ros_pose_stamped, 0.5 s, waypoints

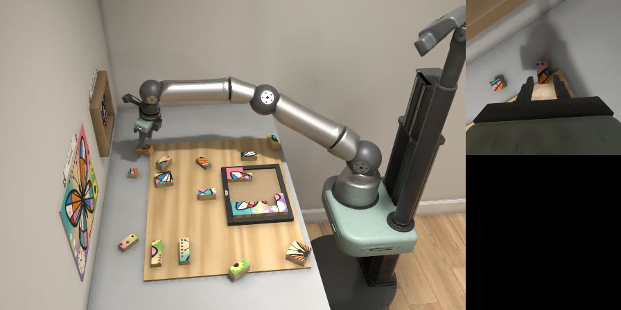R 764 -177 70, 20 -18 -96, -44 -90 8, 40. Base. Camera 597 1153 1066, -8 -77 -63, -100 10 1
pose: {position: {x: 0.7643, y: -0.1770, z: 0.0702}, orientation: {x: 0.966, y: -0.218, z: 0.118, w: 0.067}}
gripper: {position: 0.0401}
base: {forward: 0.0000, left: 0.0000, turn_left: 0.000}

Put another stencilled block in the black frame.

pose: {position: {x: 0.7617, y: -0.1760, z: 0.0408}, orientation: {x: 0.966, y: -0.218, z: 0.122, w: 0.065}}
